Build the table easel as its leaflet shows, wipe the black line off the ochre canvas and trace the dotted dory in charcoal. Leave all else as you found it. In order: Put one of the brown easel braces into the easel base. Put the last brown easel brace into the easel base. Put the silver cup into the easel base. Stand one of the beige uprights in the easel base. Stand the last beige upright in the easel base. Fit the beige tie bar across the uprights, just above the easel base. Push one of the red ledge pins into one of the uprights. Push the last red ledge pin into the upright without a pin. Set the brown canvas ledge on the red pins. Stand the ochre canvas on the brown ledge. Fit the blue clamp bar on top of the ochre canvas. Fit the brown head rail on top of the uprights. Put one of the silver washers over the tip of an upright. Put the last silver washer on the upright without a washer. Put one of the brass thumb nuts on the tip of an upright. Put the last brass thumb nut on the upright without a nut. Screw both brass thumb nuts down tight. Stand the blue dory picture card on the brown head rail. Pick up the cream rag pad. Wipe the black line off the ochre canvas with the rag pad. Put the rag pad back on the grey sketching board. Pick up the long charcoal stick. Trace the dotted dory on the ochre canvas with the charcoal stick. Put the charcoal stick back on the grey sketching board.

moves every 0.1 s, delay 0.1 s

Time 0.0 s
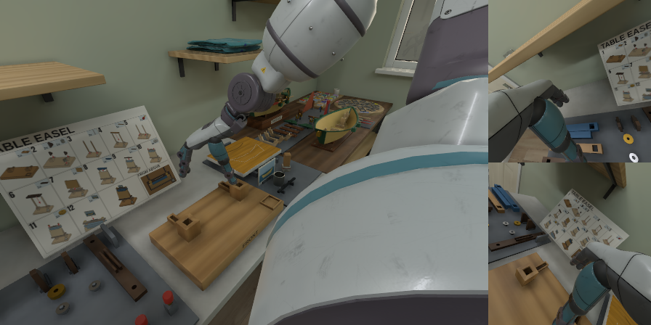C531 R474588377499600501404499527119t521486652i530630654m506630655e574454341 L386564292500600500596500473119t522514652i530370654m506370654e386525173 E426531

hold
R500497500e498496499 L500497500e498512503
R500490500e495486497 L500489500e497528508
R500481500e494477495 L500481500e499534513
R499474500500500501500e494472494 L500475499e501531517
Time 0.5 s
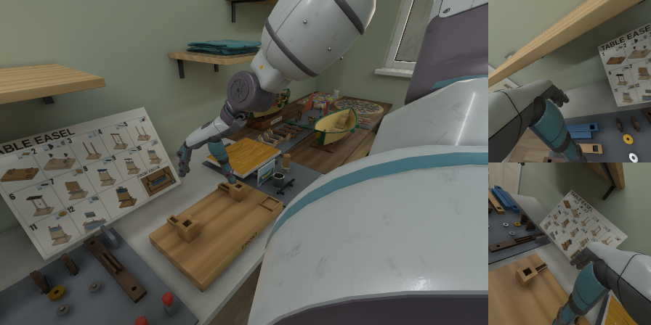C531 R474587377499600501404499527119t521486652i530630654m506630655e572452340 L385562292500600500596500473119t522514652i530370654m506370654e384536176 E426531

R500472500e494471493 L501473500e504526519
R501475500e494473495 L501476500e506521518
R500479500e494475498 L500480501e508519518
R499485500e493478503 L499487500e509521516
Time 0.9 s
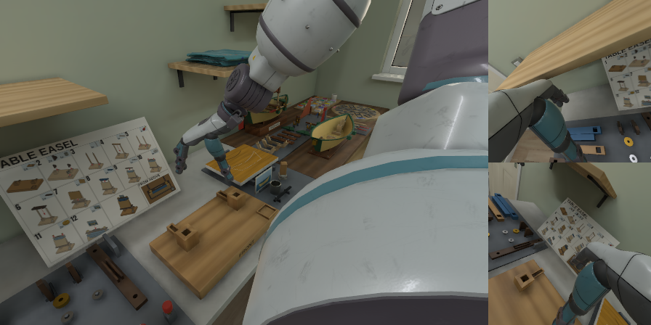C531 R471586378499600501404498527119t521486652i530630654m506630655e568450339 L383561293500600501596500473119t522514652i530370654m506370654e384555183 E426531

R499493500500500499500e492486505 L499496501e508517511
R500500500e495494504 L499501501
Re498500501
hold
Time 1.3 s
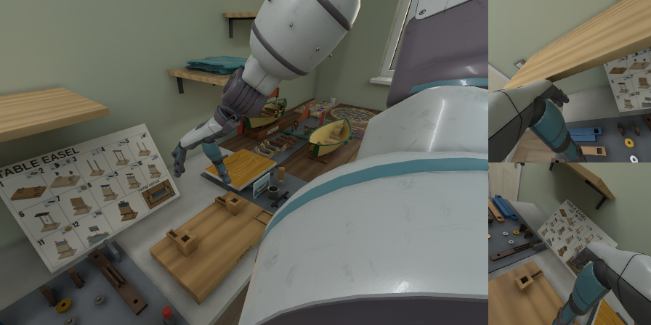C531 R470588378500600501404499527119t521486652i530630654m506630655e565451340 L382564293500600501596501473119t522514652i530371654m506370655e385564186 E426531

hold
Li500499500
B495497495
B485492485
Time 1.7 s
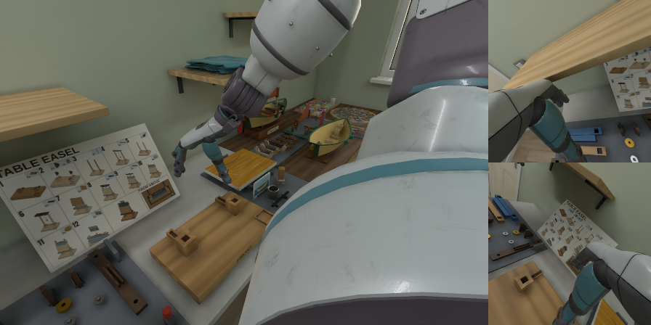C531 R471588378500600501404499527119t521486652i530630654m506630655e565450340 L382564293500600501596500473119t522514652i530371654m506370654e386564186 E426531

B473486473
B462480462
B452475453
B445472446
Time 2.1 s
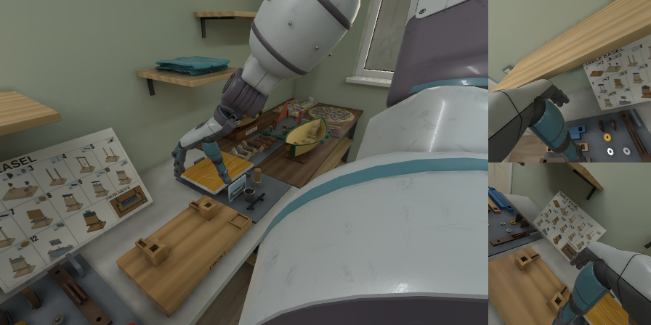C531 R471588378500600501404500527119t521486652i530630654m506630655e565450340 L382564293501600500596500473119t522514652i530372654m506370654e386563186 E426531

B441470443
B440470441
B441471442
B445473446
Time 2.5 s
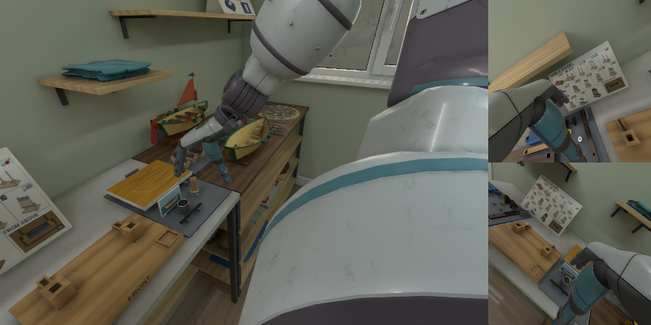C531 R470588378499600501404499527119t521486652i530630654m506630655e565450340 L382564293500600500596500473119t522514652i530372654m506370654e385563186 E426531

B452476452
B461479460
B471484470
B482490482
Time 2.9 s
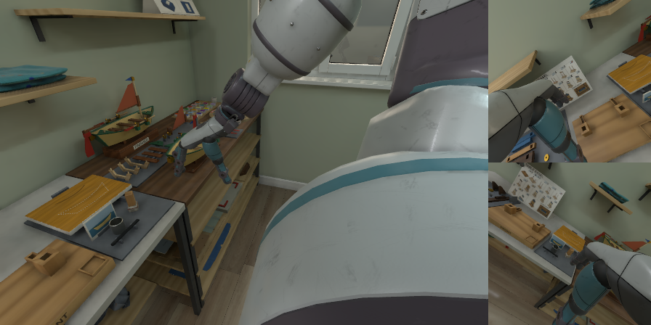C531 R470588378499600501404499527119t521486652i530630654m506630655e564451340 L382564293499600500596500473119t522514652i530372654m506370654e384563186 E426531

hold
hold
hold
hold
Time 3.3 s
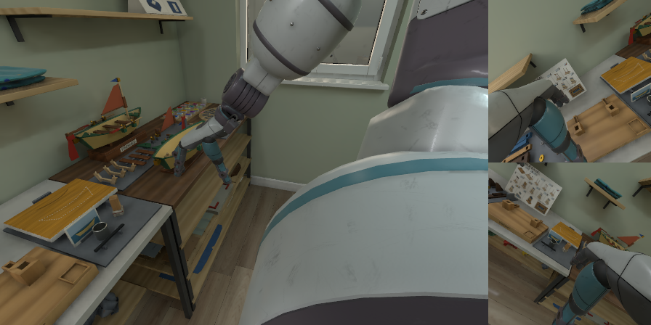C531 R471588378499600501404499527119t521486652i530630654m506630655e566450340 L382564293500600500596500473119t522514652i530372654m506370654e386563186 E426531

hold
hold
hold
R499500500
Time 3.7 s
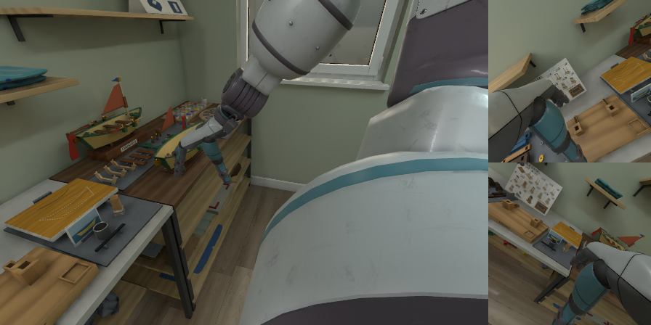C531 R470588378499600501404499527119t521486652i530630654m506630655e564450340 L382564293500600500596500473119t522514652i530372654m506370654e385563186 E426531

hold
hold
hold
E510499
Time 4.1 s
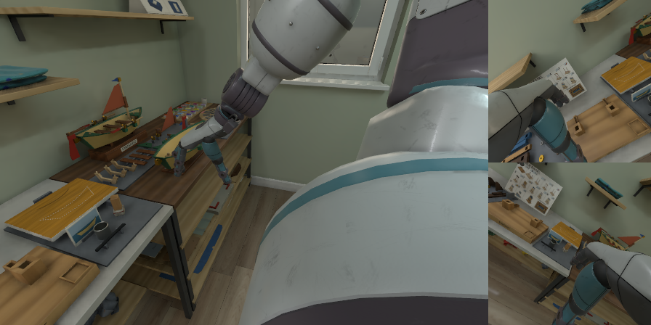C531 R470588378500600501404499527119t521486652i530630654m506630655e565450340 L382564293500600500596500473119t522514652i530372654m506370654e385563186 E426531

E532495
E563490
E597485
E626481
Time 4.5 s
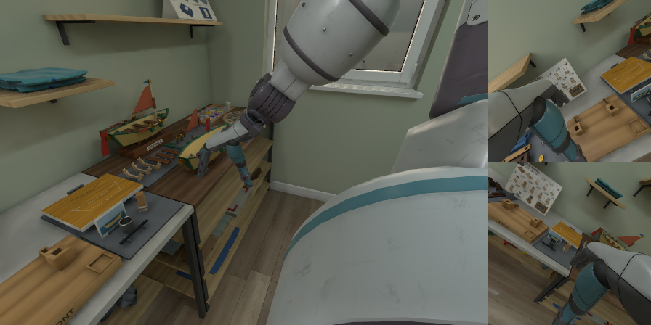C529 R501589381500600501411499546119t521486652i530630654m506630655e586451325 L397565316500600500589500454119t522514652i530372654m506370654e379564210 E438530

E646478
E656476
E655476
E643478
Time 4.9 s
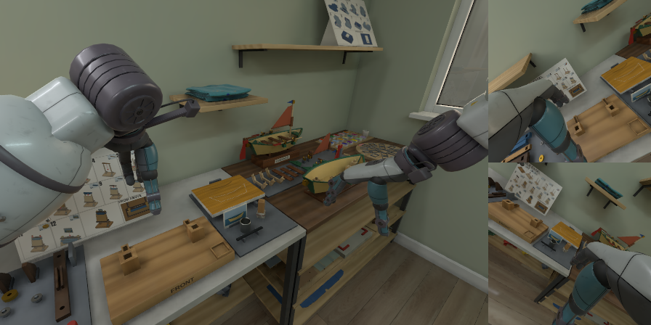C524 R591591352500600501455499589119t521486652i530630654m506630655e627453256 L468567359500600500545500411119t522514652i530372654m506370654e392566284 E473524

E620482
E588487
E552492
hold
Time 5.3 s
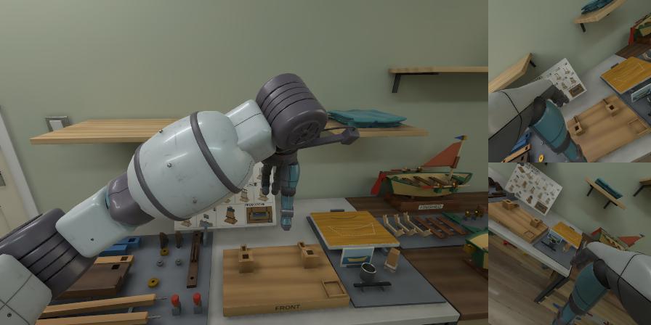C520 R635593302501600501496499600119t521486652i530630654m506630655e628455200 L527568360500600500504500400119t522514652i530372654m506370654e426568324 E498520

hold
hold
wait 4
R501499501
R503498504502500499500
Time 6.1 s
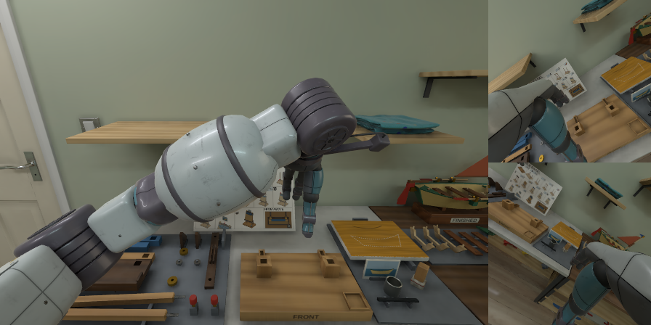C520 R637593298501600501499499600119t521486652i530630654m506630655e627455196 L531569359500600500501500400119t522514652i530372654m506370654e429568326 E500520

R507497508504501498500
R511495512505501498500
R515493516506501497500
R518491519507502496500
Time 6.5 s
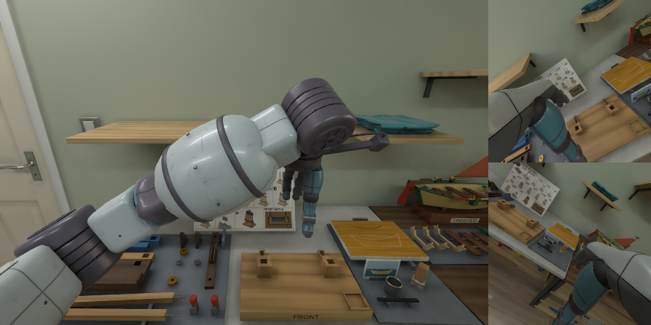C520 R641591302503600506500494600119t521486652i530630654m506630655e630458194 L531568359500600500501500400119t522514652i530372654m506370654e429568326 E500520

R521490522509503495500
R524488524509504494500e521523485
R528487524509504494500e524527484
R532486525509505493500e526531484
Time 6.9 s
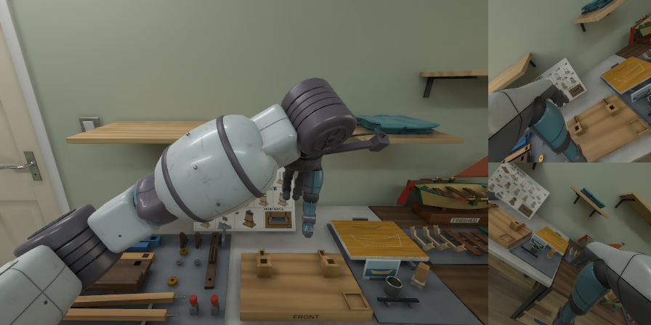C520 R650586311510598517504483598119t521486652i530630654m506630655e638466189 L531569359500600500501500400119t522514652i530372654m506370654e429568326 E500520

R534486526509506493500e527535484
R533487524508507493500e527538486
R534487523506507494500e528541487
R532488521504507494500e529544489
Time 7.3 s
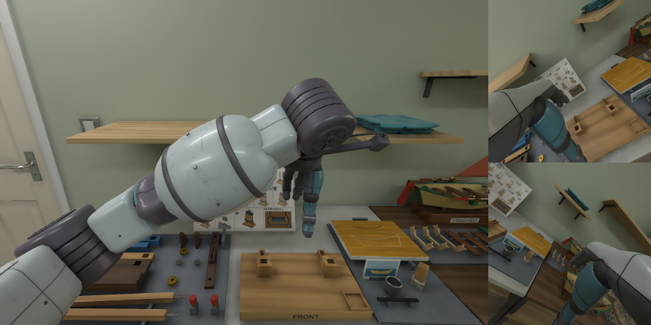C520 R664580322521594526510471595119t521486652i530630654m506630655e648480184 L531568359500600500501500400119t522514652i530372654m506370654e429568326 E500520

R530491520502507495500e529547493
R527494518500506497500e528550496
R523497517498504498500e526550500
R516499517496503500500e524550505
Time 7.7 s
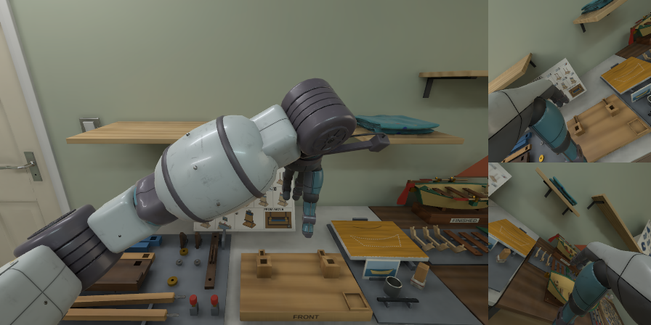C520 R677577330528593525517469593119t521486652i530630654m506630655e659499183 L531569359500600500501500400119t522514652i530372654m506370654e429568326 E500520

R509500517494501501500e523551510
R502501517493497503500e520548515
R495500518492494504500e518546519
R487500518491491505500e515542523
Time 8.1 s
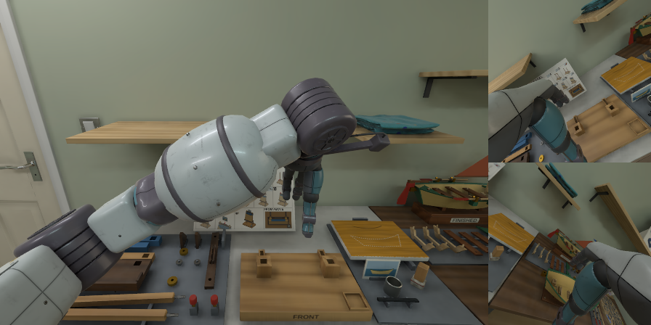C520 R679578336524595517517478596119t521486652i530630654m506630655e668519189 L531568359500600500501500400119t522514652i530372654m506370654e429568326 E500520

R479497518491488506500e513540527
R474494518492484507500e511538529
R469490518494481507500e508533530
R465486517495479507500e506530533
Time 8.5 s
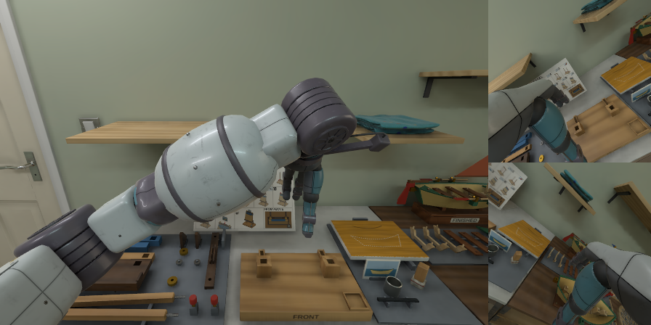C520 R670576343513599509500491600119t521486652i530630654m506630655e672535201 L531569359500600500501500400119t522514652i530372654m506370654e429568326 E500520

R463483515496478507500e504527535
R462478514497476507500e503524536
R462477512499476507500
R463474510501476506500
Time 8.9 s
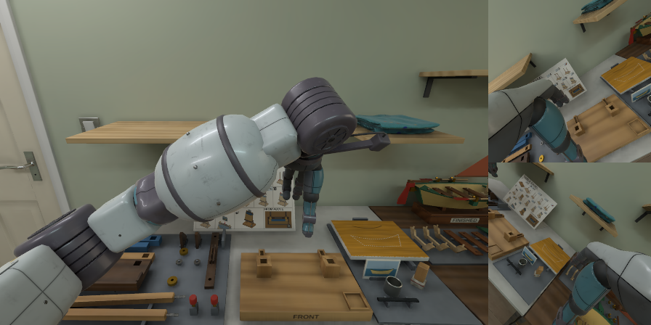C520 R654569349501600506468494594119t521486652i530630654m506630655e673544215 L531569359500600500501500400119t522514652i530372654m506370654e429568326 E500520

R466474507502476505500
R469474505503477505500
R472475504503479505500
R475477503503481504500e497505525
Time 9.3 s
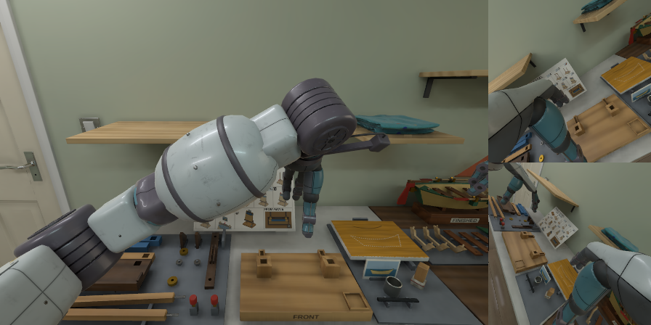C520 R639558352491599509439488578119t521486652i530630654m506630655e672550227 L531569359500600500501500400119t522514652i530372654m506370654e429568326 E500520

R478479502504484503500
R482481500504487503500
R486486499503489502500
R491490500502492501500
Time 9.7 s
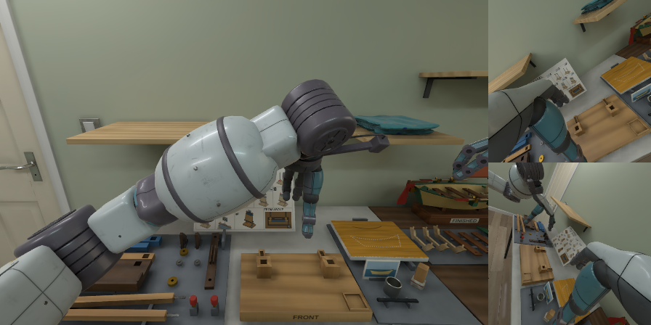C520 R630550352485598512424481562119t521486652i530630654m506630655e671551235 L531569359500600500501500400119t522514652i530372654m506370654e429568326 E500520

R495493501501495501500
hold
R499499500
hold
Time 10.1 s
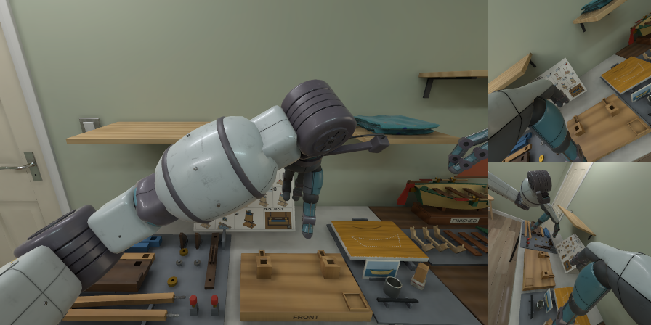C520 R628547352483598512420479556119t521486652i530630654m506630655e671552237 L531569359500600500501500400119t522514652i530372654m506370654e429568326 E500520

hold
L491508506500505499500i500501500m500501500e476495497
L480516512500511499500t500496501i500504501m500504500e454487493
Re501497498 L469522518500516498500t500493501i500507500m500508500e439491487
L464524521500518497500t500490501i500507499m500510500e442506482
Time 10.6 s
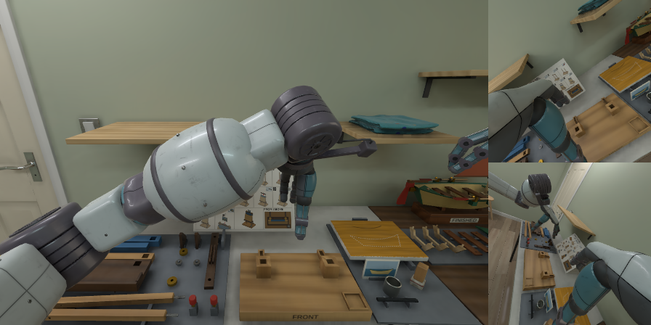C520 R628547352483598512420479556119t521486652i530630654m506630655e670551236 L526573362500600500491500400116t522512652i529378656m506372654e414564323 E500520

L463527521500519497500t500490500m500511500e446520478
L465528520500520497500t500489500i500506499m500511500e455531476
L467528520500520498500t500489500i500508500m500511500e461531476
L467528519500520498500t500489500i500510500m500511500
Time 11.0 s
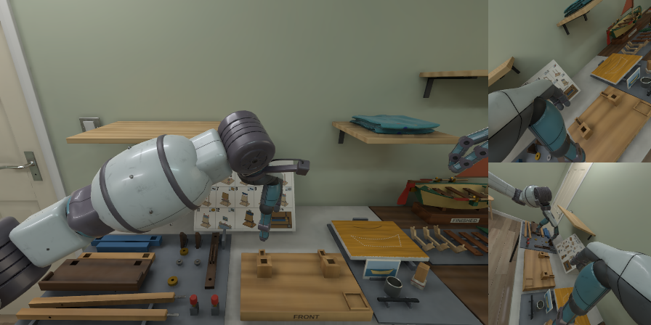C520 R628547352483598512420479556119t521486652i530630654m506630655e671550236 L512584371504600499464501407093t522499653i529385654m506386654e396574314 E500520

L468526517500519499500t500489500i500511500m500511500
L468525516500519500500t500488500i500511500m500511500
L470524515500520500500t500489500i500511500m500511500
L471524515500520501500t500490500i500511500m500511500
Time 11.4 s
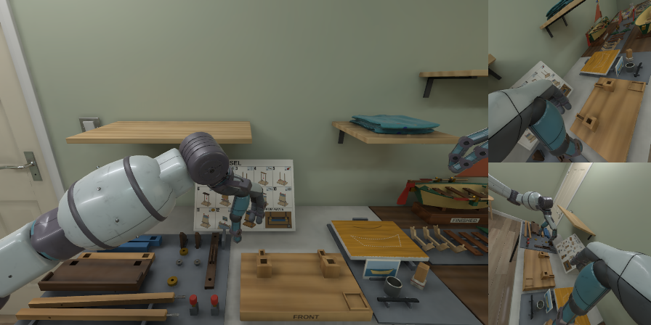C520 R628547352483598512420479556119t521486652i530630654m506630655e671550236 L499594377504600498439501421066t522485653i529399655m506399654e385580306 E500520

L472525516501519501500t500491500i500511500m500512500
L472524518501519501500t500491500i500512500m500512500
L471524522500519501500t500491500i500512500m500512500
L471523527500519501500t500491500i500507500m500505500
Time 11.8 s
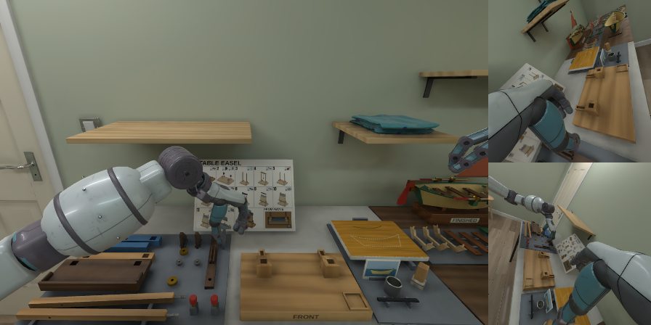C520 R628547352483598512420479556119t521486652i530630654m506630655e671550236 L488604384502600499419501441041t522474653i529413655m506414655e381584303 E500520

L471524531500519501500t500491500i500505500m500505500
L471523535501520501500t500499500m500502500
L470523540501520501500t501489497i500510497m500507498
L470523542501519501500t500499500i500502500m500501500
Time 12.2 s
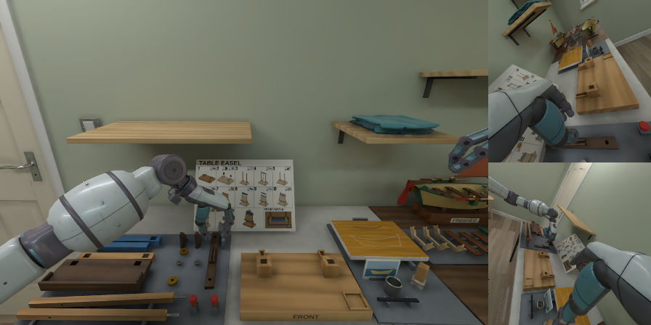C520 R628547352483598512420479556119t521486652i530630654m506630655e671550236 L475613398501600499406500466027t522466653i529419655m506420655e386585306 E500520

L471522542501519501500t500498500i500501500m500501500e531491521
L472521540501518501500t500490498i500505499m500503499e536486524
L477517533501515501500t499501500i500498500m500499500
L483512524501511501500t499501501
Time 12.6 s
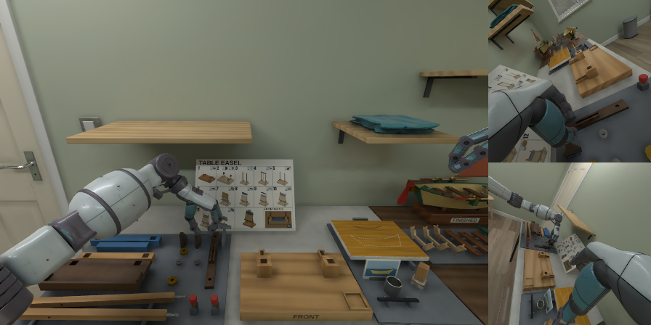C520 R628547352483598512420480556119t521486652i530630654m506630655e671550236 L463622415501600499400501491014t522459652i529425653m506423654e400581314 E500520

L491506513501507502500
hold
hold
hold
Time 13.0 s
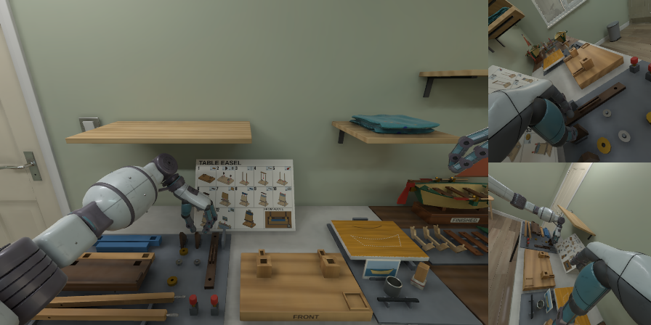C520 R628547352483598512420479556119t521486652i530630654m506630655e671550236 L460625419500600500400500500022t521463653i529421654m506421654e406579317 E500520

hold
hold
hold
L497508499500499499500
L495515498500498499500
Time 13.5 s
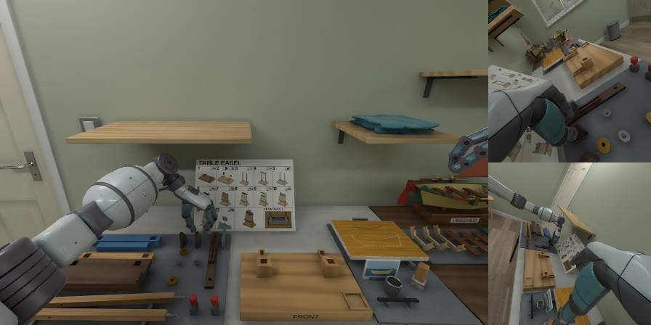C520 R628547352483598512420479556119t521486652i530630654m506630655e671550236 L460625419500600500400500500022t521463653i529421654m506421654e405579317 E500520

L495519498
L497516499
L499515500
L500513500
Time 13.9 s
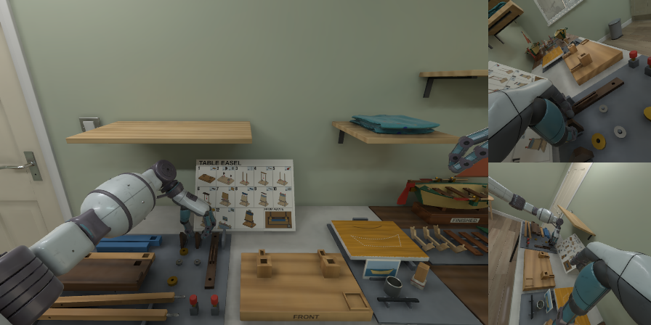C520 R628547352483598512420479556119t521486652i530630654m506630655e671550236 L458632419501600500400501498022t521463653i529421654m506421654e405583316 E500520

L501508500
hold
L500500500
Lt500497500m500501501
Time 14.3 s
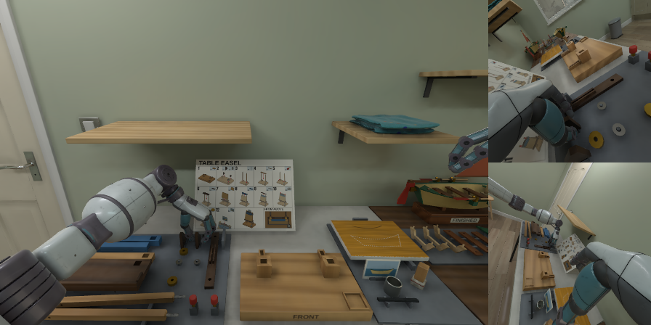C520 R628547352483598512420479556119t521486652i530630654m506630655e671550236 L459635419501600500400501498022t521463653i529421654m506421654e405584316 E500520

Lt500494500i500503501m500504501
Lm500505500
Lt500494500i500504501m500506500
Lt500495500i500506500m500506500
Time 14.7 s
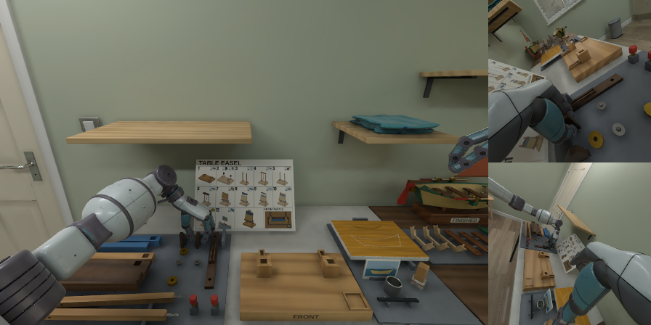C520 R628547352483598512420479556119t521486652i530630654m506630655e671550236 L459635419501600500400501498012t521457654i529424655m506426655e405584316 E500520

Lt500495500i500507500m500505500
Lt500500499i500507499m500501499
Lt500500499m500500499
Lt502485495i500508496m500506497
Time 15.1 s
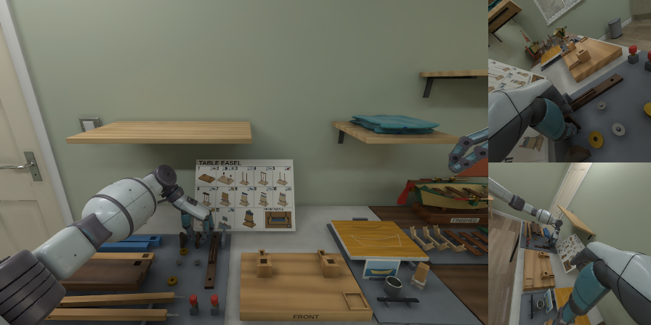C520 R628547352483598512420479556119t521486652i530630654m506630655e671550236 L459635419501600500400501498008t521457654i529430655m506428655e405584316 E500520

Lt503471490i500515494m500510496
Lt505462484i500521491m501513495
hold
Li498522490m501513494
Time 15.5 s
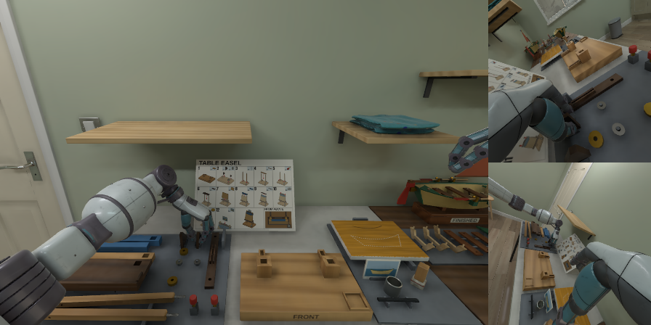C520 R628547352483598512420479556119t521486652i530630654m506630655e671550236 L458635419501600500400501498004t522454653i532430655m506429655e405584316 E500520

hold
hold
L500490500
L501479500
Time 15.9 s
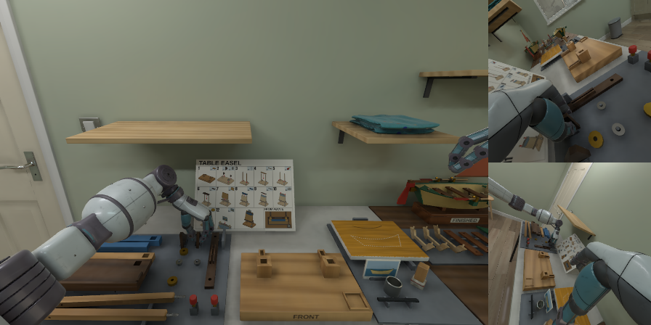C520 R628547352483598512420479556119t521486652i530630654m506630655e671550236 L458634419500600500400500498004t520454653i526430654m506430654e405584316 E500520

L505473498
L510476494500500499500e492491499
L523482487501500499500
L535488480502500498500
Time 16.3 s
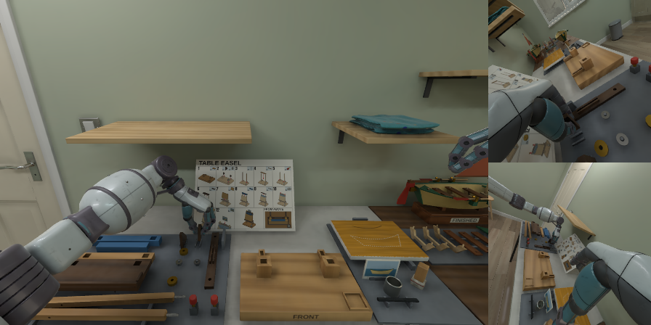C520 R628547352483598512420479556119t521486652i530630654m506630655e671550236 L463624416501600501400501498004t520454653i526430654m506430654e402581315 E500520

L544494475502501498500
L545494474502501498500
L547495473502501498500
L546495472e500509497
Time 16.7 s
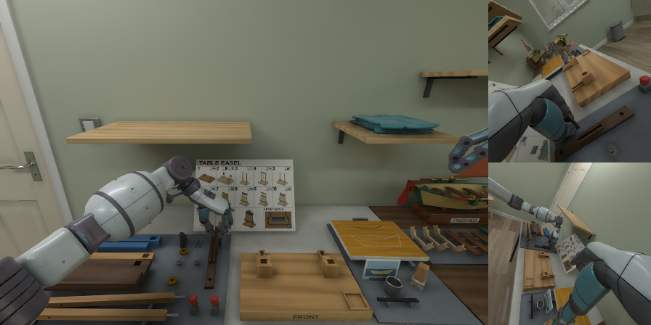C520 R628547352483598512420479556119t521486652i530630654m506630655e671550236 L481621406503600504400503499004t520454653i526430654m506430654e400587312 E500520

L546493471501501499500e501504499
L545492470500502500500
L544490469499503502500
L543489469498503503500
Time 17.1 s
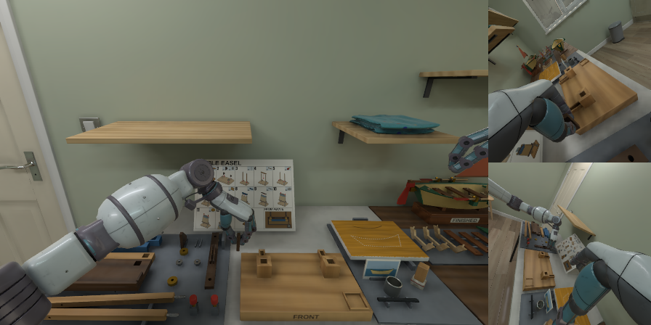C520 R628547352483598512420479556119t521486652i530630654m506630655e671550236 L500618393502600504400502501004t520454653i526430654m506430654e402588313 E500520

L542487469497503504500
L542487468496503504500
L543486472496503505500e525488513
L546487477496503504500e531487514
